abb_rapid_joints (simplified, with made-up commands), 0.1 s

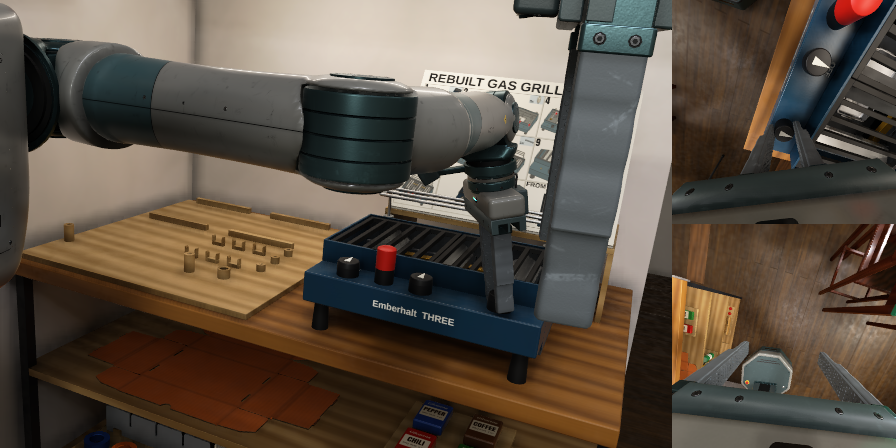R joints 117 19 -98 73 -66 98 -126, 668 -96 361, 0 0 -100, 0 -100 0, 128. L joints 91 -20 92 100 100 82 121, 629 470 119, 20 8 -98, -38 92 0, 35. Torso joints 660. Base. Camera 644 -469 468, -26 92 -27, 95 29 8
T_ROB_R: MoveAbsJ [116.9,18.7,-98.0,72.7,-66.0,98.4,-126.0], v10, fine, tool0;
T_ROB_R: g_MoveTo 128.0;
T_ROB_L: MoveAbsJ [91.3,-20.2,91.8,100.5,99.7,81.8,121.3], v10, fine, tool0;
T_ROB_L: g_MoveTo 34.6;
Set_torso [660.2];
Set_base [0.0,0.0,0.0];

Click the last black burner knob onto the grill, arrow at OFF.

T_ROB_R: MoveAbsJ [116.9,18.6,-98.0,72.6,-66.0,98.4,-126.1], v10, fine, tool0;
T_ROB_L: MoveAbsJ [90.9,-20.1,92.0,100.3,100.0,81.6,121.3], v20, fine, tool0;
T_ROB_L: g_MoveTo 0.2;
Set_base [0.0,-0.1,0.0];
